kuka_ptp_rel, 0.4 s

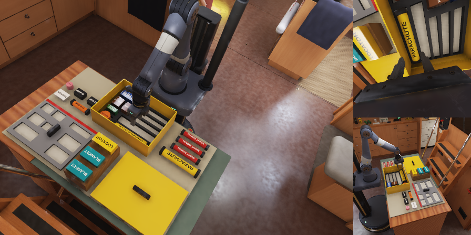R joints -2 21 109 0 46 92, 421 10 180, 9 0 -100, -100 0 -9, 42. Torso joints 553. Base. Camera 985 354 1191, -56 -16 -81, -52 83 19

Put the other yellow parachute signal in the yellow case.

PTP_REL {A1 -13.65, A2 0.60, A3 -2.37, A4 -1.14, A5 3.44, A6 14.42}
GRIP(51.4)
